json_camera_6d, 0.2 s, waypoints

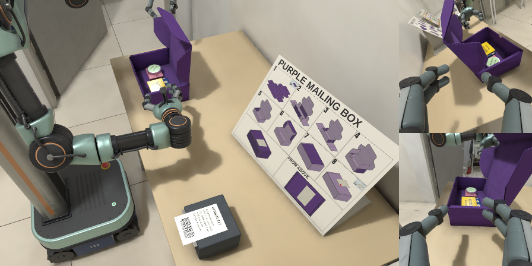R -131 -130 1048, -32 -54 78, 93 -35 14, 60, tips 0 -39 146, 12 37 147, -12 38 147. L -139 -465 1237, 28 94 -19, -88 33 34, 55, tips 0 36 145, 12 -36 146, -12 -36 146. Base. Camera 1623, -1 -65 -76
{"right": {"position": [-0.131, -0.130, 1.048], "rotation": [-0.194, -0.766, -0.613, 0.927, -0.347, 0.140], "gripper": 0.060, "thumb": [0.000, -0.039, 0.146], "index": [0.012, 0.037, 0.147], "middle": [-0.012, 0.038, 0.147]}, "left": {"position": [-0.139, -0.465, 1.237], "rotation": [-0.380, -0.070, -0.922, -0.880, 0.333, 0.337], "gripper": 0.055, "thumb": [0.000, 0.036, 0.145], "index": [0.012, -0.036, 0.146], "middle": [-0.012, -0.036, 0.146]}, "base": [0.000, 0.000, 0.000]}

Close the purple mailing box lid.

{"right": {"position": [-0.092, -0.154, 1.034], "rotation": [-0.364, -0.735, -0.572, 0.865, -0.494, 0.084], "gripper": 0.048, "thumb": [0.000, -0.031, 0.144], "index": [0.012, 0.030, 0.146], "middle": [-0.012, 0.032, 0.146]}, "left": {"position": [-0.137, -0.463, 1.231], "rotation": [-0.432, -0.042, -0.901, -0.860, 0.319, 0.397], "gripper": 0.043, "thumb": [0.000, 0.027, 0.144], "index": [0.012, -0.029, 0.145], "middle": [-0.012, -0.029, 0.145]}, "base": [0.000, 0.000, 0.000]}
